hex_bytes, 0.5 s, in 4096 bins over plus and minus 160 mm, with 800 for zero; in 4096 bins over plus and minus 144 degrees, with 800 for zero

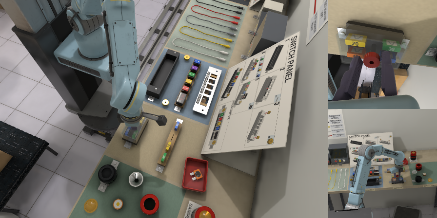R -70 642 285, 0 100 0, 2 0 -100, 33. Camera 715, 4 88 48, 100 -4 0

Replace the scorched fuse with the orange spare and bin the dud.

8B57968048017FE4878AC
